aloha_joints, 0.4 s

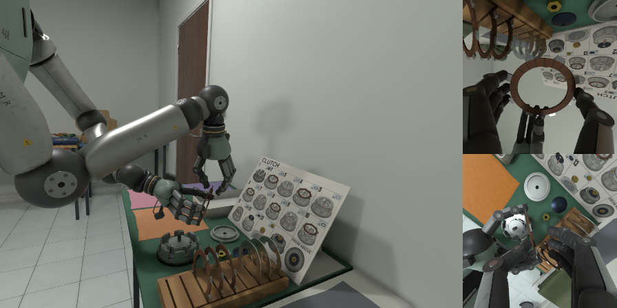R joints 19 -5 -18 99 17 -111 48, 558 -79 242, 12 13 -99, 71 -70 0, 26, tips 0 -23 145, 23 21 147, 0 21 147, -23 21 146. L joints 33 29 -95 94 38 -20 -50, 536 -59 175, 78 -57 -26, 60 80 3, 104, tips 0 66 145, 23 -59 146, 0 -56 147, -23 -59 147. Torso joints 925. Base. Camera 296 -658 458, 46 86 -19, 89 -46 7
[0.576, 0.502, -1.655, 1.643, 0.659, -0.347, -0.877, 0.83, 0.000, 0.066, 0.145, 0.023, -0.059, 0.146, 0.000, -0.056, 0.147, -0.023, -0.059, 0.147, 0.339, -0.090, -0.315, 1.736, 0.289, -1.944, 0.841, 0.21, 0.000, -0.023, 0.145, 0.023, 0.021, 0.147, 0.000, 0.021, 0.147, -0.023, 0.021, 0.146, 0.925, 0.000, 0.000, 0.000]

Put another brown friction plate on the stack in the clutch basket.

[0.568, 0.498, -1.657, 1.626, 0.664, -0.333, -0.875, 0.71, 0.000, 0.060, 0.146, 0.023, -0.055, 0.147, 0.000, -0.053, 0.147, -0.023, -0.057, 0.147, 0.345, -0.089, -0.313, 1.740, 0.289, -1.954, 0.841, 0.21, 0.000, -0.023, 0.144, 0.023, 0.021, 0.146, 0.000, 0.021, 0.146, -0.023, 0.021, 0.146, 0.925, 0.000, 0.000, 0.000]
